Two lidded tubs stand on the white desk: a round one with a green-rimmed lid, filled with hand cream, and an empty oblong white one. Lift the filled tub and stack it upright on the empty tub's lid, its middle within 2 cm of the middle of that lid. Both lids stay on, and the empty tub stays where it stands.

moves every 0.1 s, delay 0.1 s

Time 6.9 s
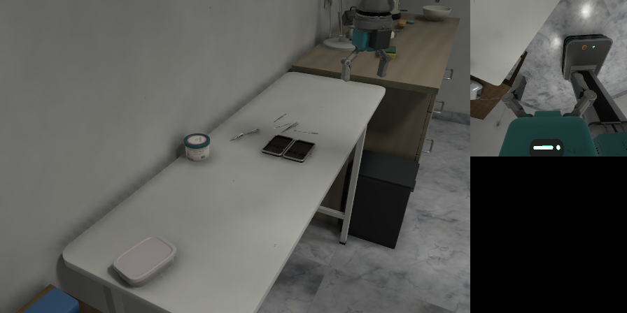C530 R565570448500600500596500528070e588521435

hold
R495500502501499501500
R488500505503496502500
R480499509505493504500
R473499512507491506500
R467498514509489507500
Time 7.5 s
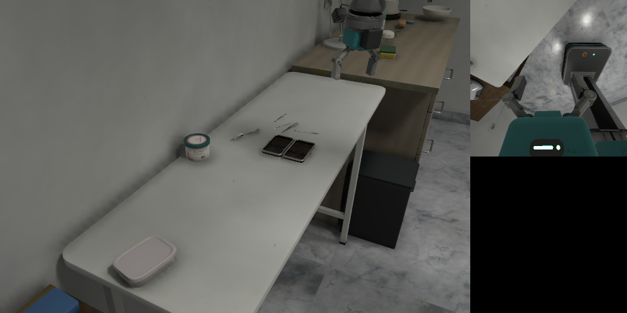C530 R559570451496600505594502535070e585521436

R463497515509488508500
R462496516509488509500
R462494517510488509500
R461493516510487509500
R461492516510487509500
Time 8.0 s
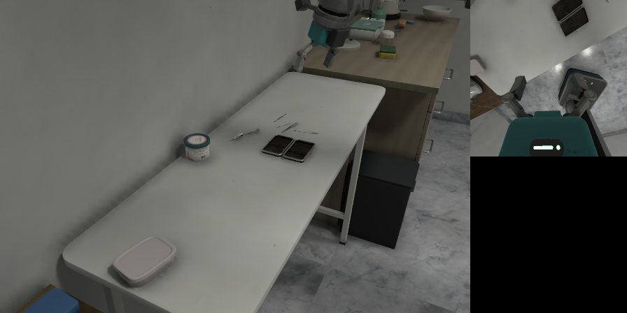C530 R539568459478596520583507556070e574521438

R461492516510487508500
R461491516510488508500
R461490516510488509500
R461488516510487509500
R462488516510487509500
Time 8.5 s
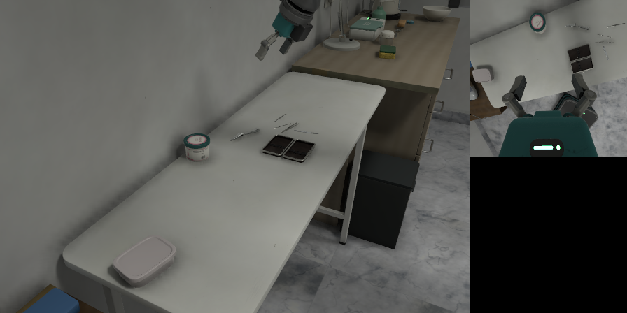C530 R518563468458586529566507575070e562521442

R461488516510488509500
R464488515509489509500
R468488513508490508500
R475490510506492506500
R481492508505494504500
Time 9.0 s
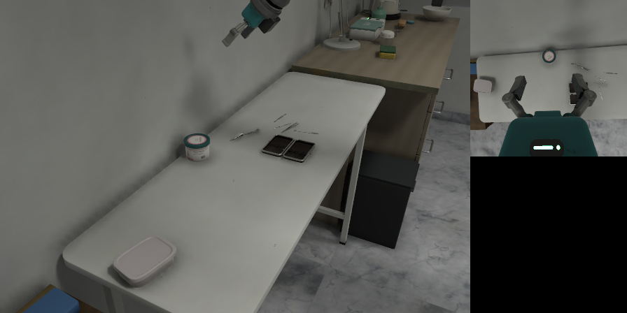C530 R499557476440574532548501588070e552521448

R489495505503496503500
hold
hold
hold
R500501500
R500504500e500505500
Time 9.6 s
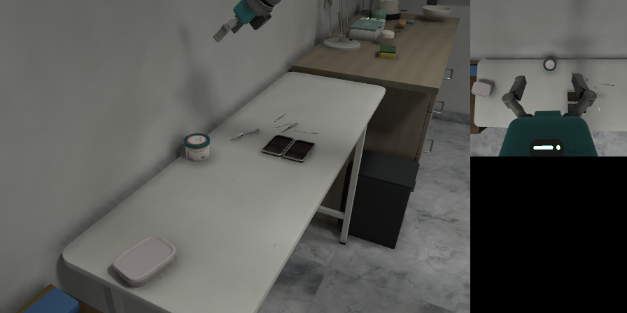C530 R495555478437571531544500590070e549521451

R500508500e500509500
R500513500e500513500
R500517500e500517500
R500520500e500520500
R500523500e499521500
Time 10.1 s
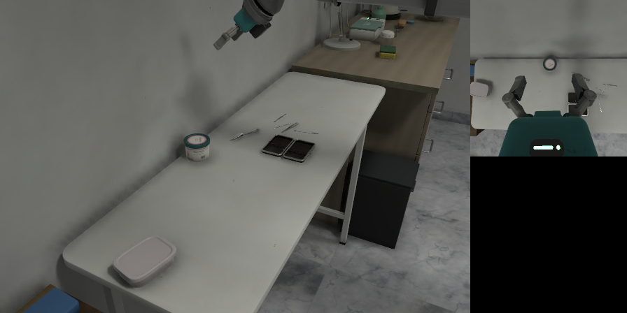C530 R495561478436571531544500590070e549526451

R500527500e498522501
R500529500e497522501
R500528500e498522501
R500527500e499522500
R500526500e500522500
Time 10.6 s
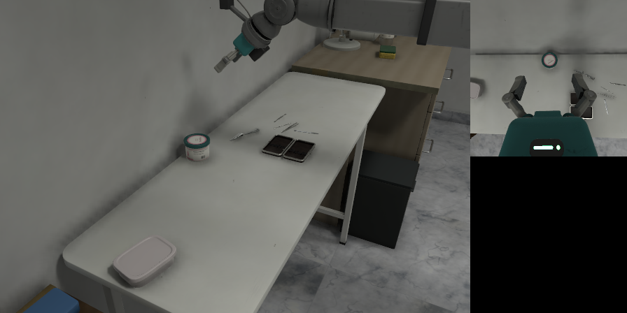C530 R495574478438572531544500590070e548538451

R500526500e500522500
R501525500e500522500
R501527500e499522500
R500528500e499522500
R499526500e499522500
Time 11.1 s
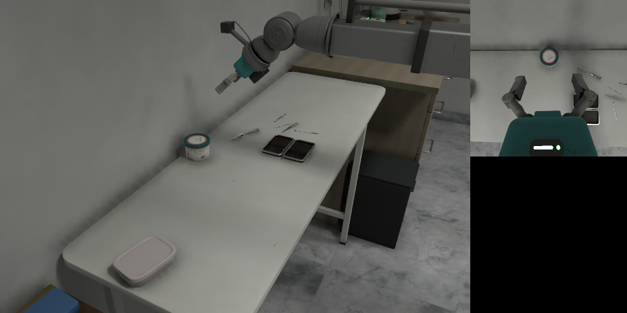C530 R495586478438572531544500590070e548551451

R500525500e500522500
R501526500e500522500
R500526500e500522500
R500526500e499522500
R500526500e499522500
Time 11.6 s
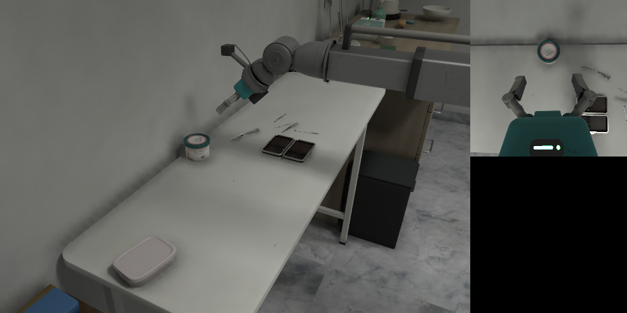C530 R495599478438572531544500590070e548563451

R500527500e499522500
R500526500e499522500
R500527500e499522500
R500526500e500522500
R500527500e500522500
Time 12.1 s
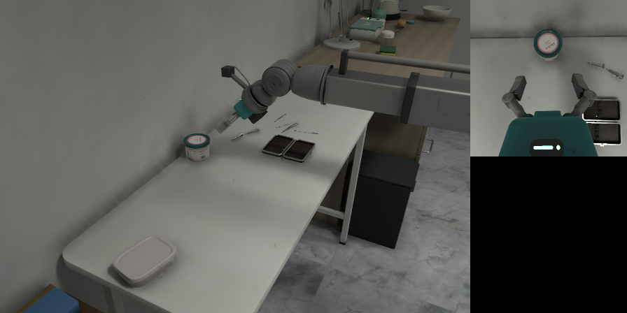C530 R495611478438572531544500590070e548576451

R500526500e500522500
R500526500e500522500
R500526500e500522500
R500526500e500522500
R500524500e501522499
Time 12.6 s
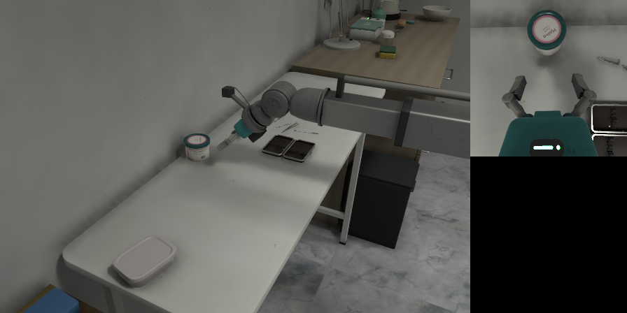C530 R495624478438572531544500590070e548588451

R500520500e503522499
R501514500e502517499
R501509500e501510499
R500504500
hold
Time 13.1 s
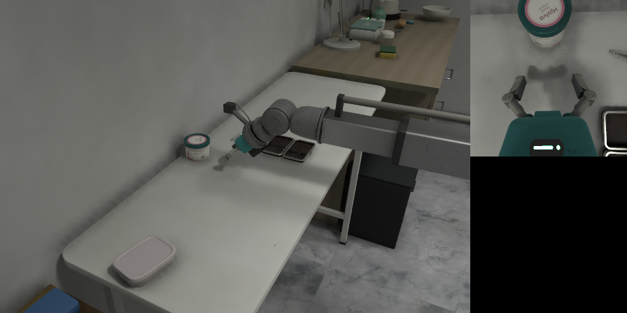C530 R495633478436571531544500590070e549598451

hold
R499499500
R493501503499500499500
R484502507499500498500
R475504512499500497500
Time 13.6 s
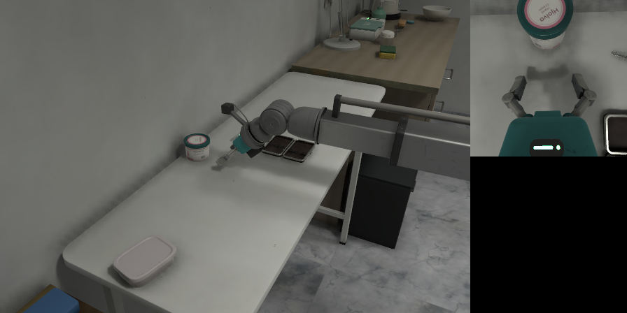C530 R493633479437571531544500590070e548599451

R470504514498500496500
R470504514498500496500
R474504512499500497500
R480503509499500498500
R486501507
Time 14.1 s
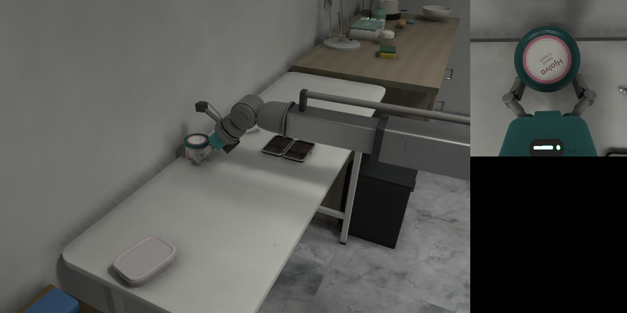C530 R478636486442576529544500590070e531598459

R491499504
R495499502
R497499501
R499499501500500500489
hold
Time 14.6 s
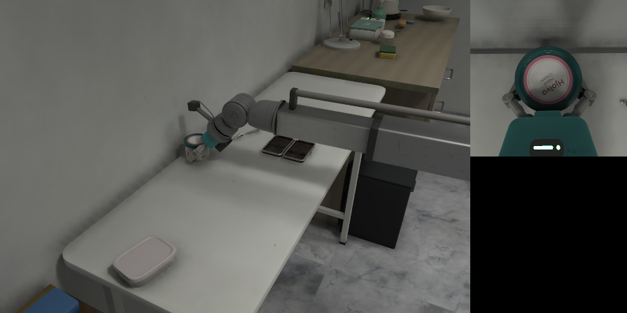C530 R475636487442576529544500590070e526599462

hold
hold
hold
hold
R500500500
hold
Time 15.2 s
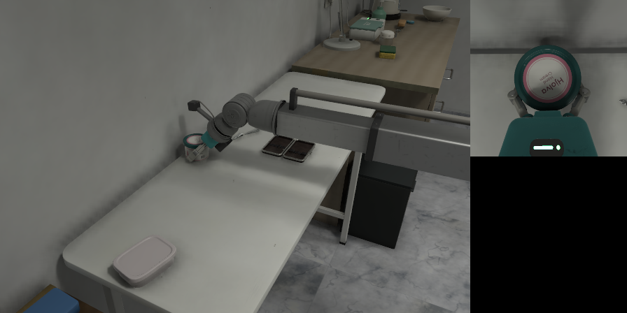C530 R475636487442576529544500590061e526599462

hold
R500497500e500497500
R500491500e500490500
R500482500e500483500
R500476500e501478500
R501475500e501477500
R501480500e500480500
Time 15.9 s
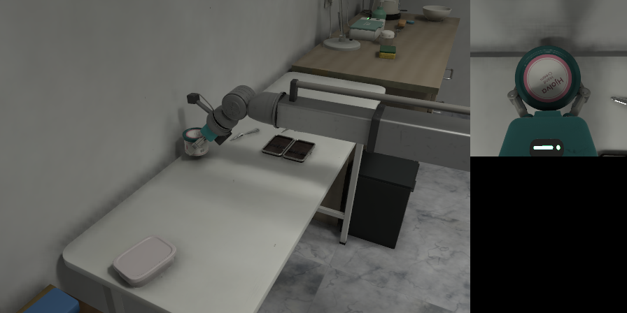C530 R475629487442576529544500590061e526592462

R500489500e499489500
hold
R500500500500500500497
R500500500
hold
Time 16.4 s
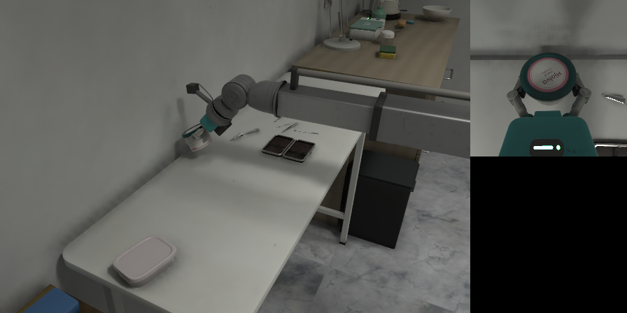C530 R475624487442576529544500590062e526587462

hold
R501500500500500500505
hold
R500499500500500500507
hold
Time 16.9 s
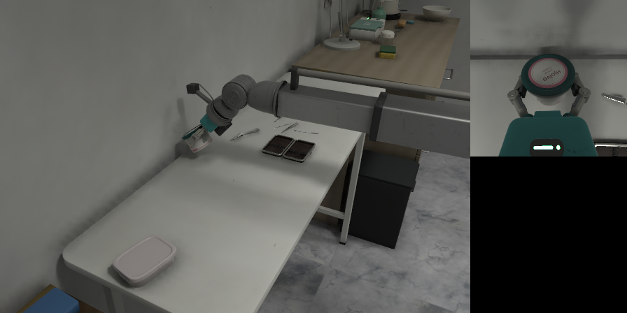C530 R475624488442576529544500590061e526587462

hold
R499498494501500501500
R498495488502499503500
R497492480503498506500
R496489473503496508500
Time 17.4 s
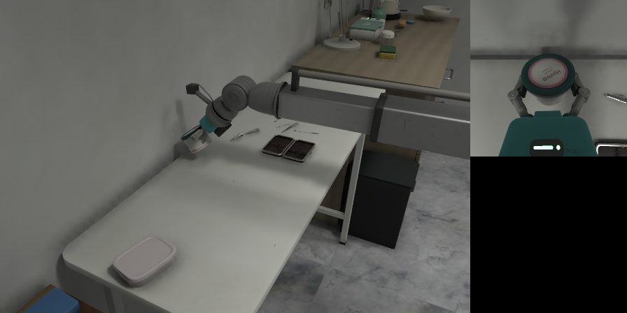C530 R474623485440574529544500590060e526587459

R494486465504495510500
R493484460505495511500
R492484455504495511500
R492486455503495510500
R492487455503494508500
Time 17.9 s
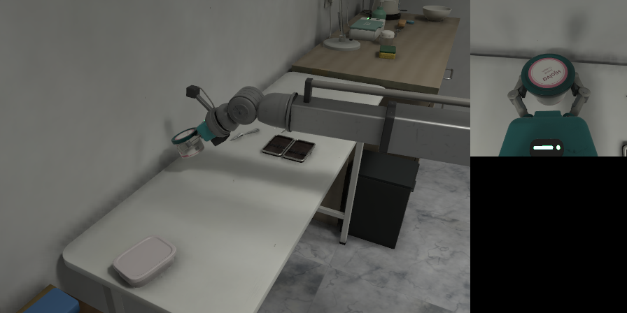C530 R471616466426560529536500593060e531587442

R492488455503494507500
R492490455502494506500
R492492454501494505500
R493494454500494504500
R493495453500494503500
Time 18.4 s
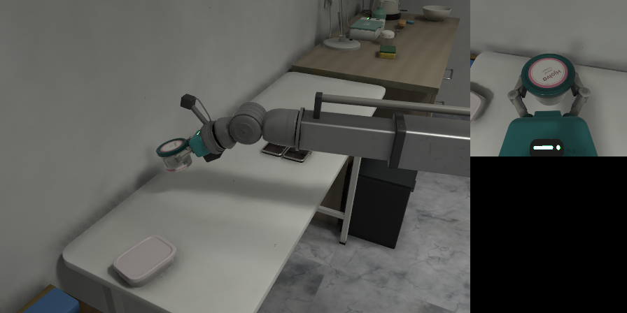C530 R466611442416549523526500596060e532587423

R492497453500494501500
R492499454500494500500
R492500454500494500500
R492500453500494500500
R493500454500494500500
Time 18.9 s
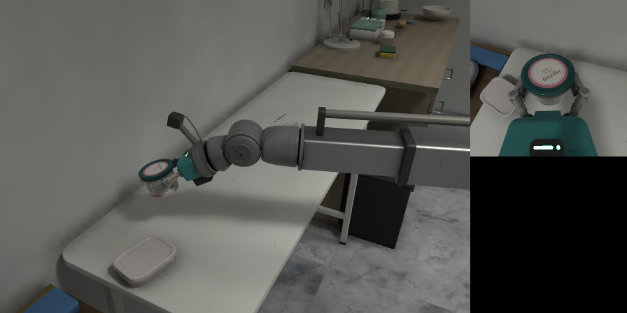C530 R461610417413547514516500599060e529587405

R493500455500494500500
R493500459500495500500
R494500464500495501500
R496500472500496501500
R497500479500497500500
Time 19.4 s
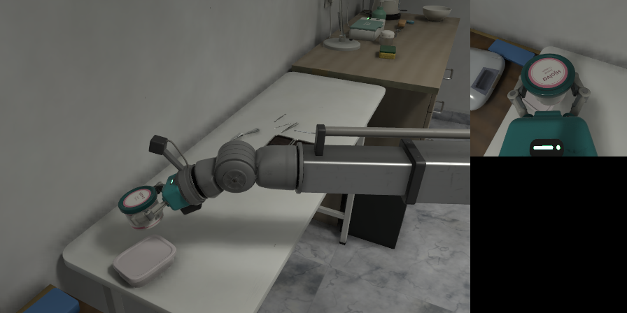C530 R457610394412547506506500600060e526587389

R498499488
R499499493
R499499496
hold
hold
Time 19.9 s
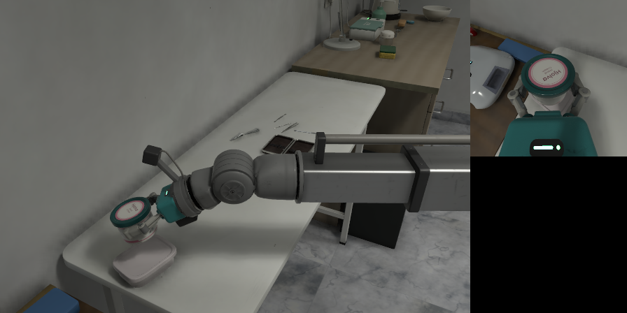C530 R456610387412547503504500600060e525587384

hold
R501502501
R501509501e500509501
R500517500e500517501
R500523500e499522500
R500524500e500523500
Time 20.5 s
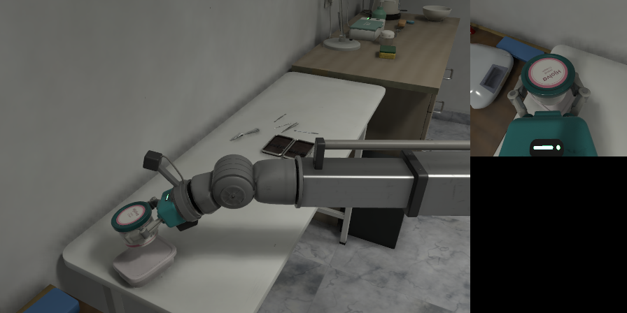C530 R456614387412547503504500600060e525591384

R500520500e500521501
R500512500e500513501
hold
hold
hold
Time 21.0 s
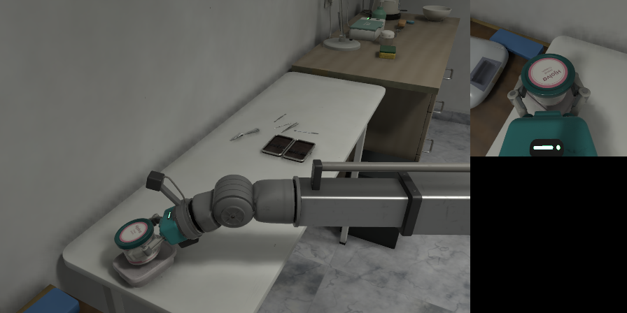C530 R456622387412547503504500600060e525599384

hold
R500500500500500500510
R500500500500500500504
hold
R501501500500500499500
R503503500500499498500
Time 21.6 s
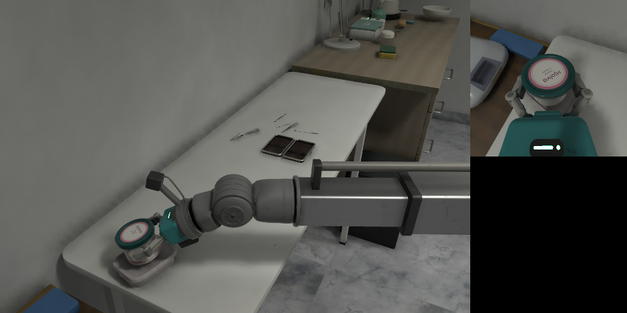C530 R456622387412547503504500600065e525599384

R504504500499499497500
R505505500499500497500
R505505499500500497500
R504504499500500497500
R503503500500500498500
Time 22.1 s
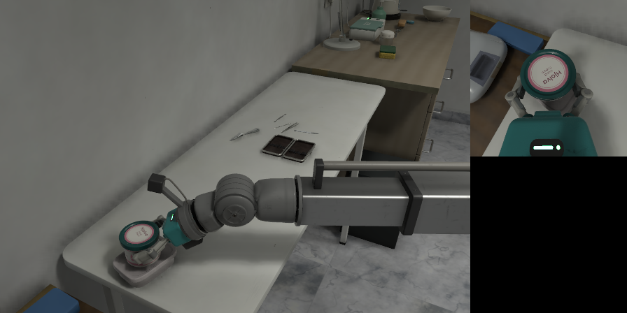C530 R458624387414551502503500600065e526599384

R502503500500500498500
hold
hold
hold
R500500500500500500506
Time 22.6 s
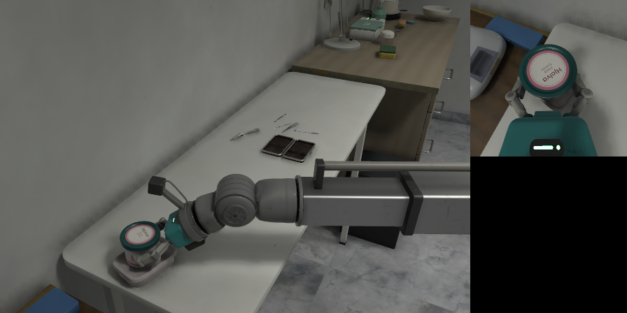C530 R459625387416554502503500600065e526599384

hold
hold
hold
R503500500
R509500500
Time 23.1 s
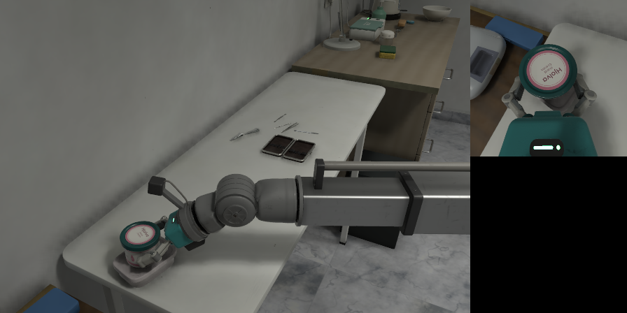C530 R459625387416554502503500600070e526599384

R518499500
R527499500
R536500499
R543500499
R543500499
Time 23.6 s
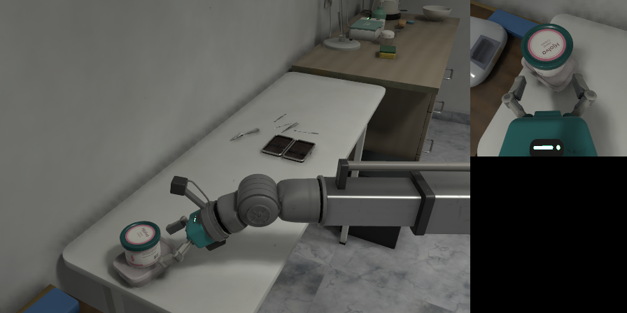C530 R470625387416554502503500600070e537599384

R538500499
R528500499
R519500500
R510500500
R504500500
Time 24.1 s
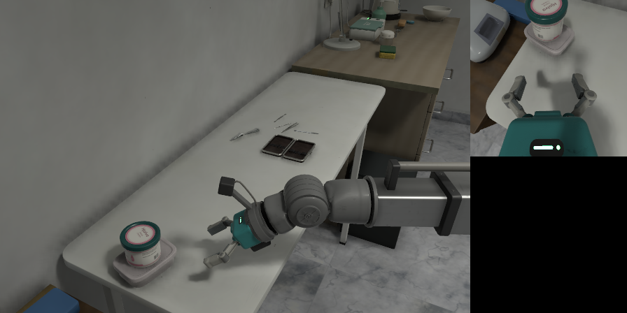C530 R488625386416554502503500600070e555599384

hold
hold
hold
hold
hold
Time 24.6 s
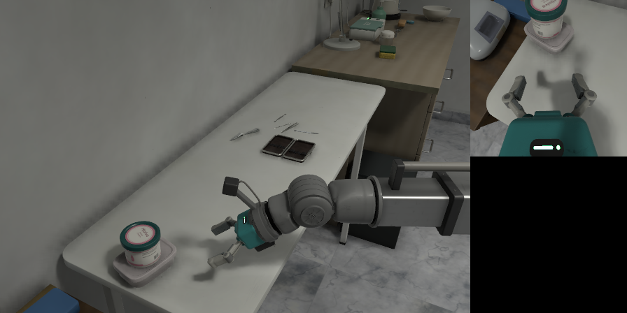C530 R489625386416554502503500600070e556599384

hold
hold
hold
hold
hold
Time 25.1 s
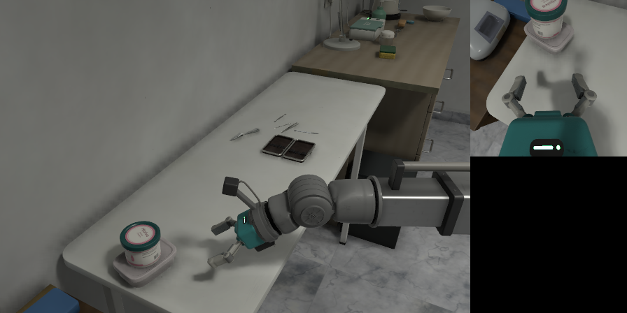C530 R489625386416554502503500600070e556599384

done
